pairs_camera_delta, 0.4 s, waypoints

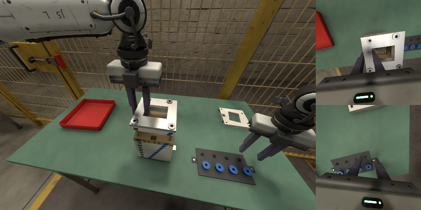R 360 183 406, 0 76 65, 85 34 -40, 48. L -58 24 365, -1 76 65, 99 11 -12, 30. Base. Head 1 41. Camera 473, 0 -76 -65

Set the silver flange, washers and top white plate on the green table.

R: position x=+47 y=-66 z=+88 rotation rx=+0.5 ry=+31.7 rz=+27.2 | L: position x=-18 y=-26 z=-18 rotation rx=+0.0 ry=+0.3 rz=-0.5 grip=-15 | base forward=+0 left=+0 turn_left=+0.0
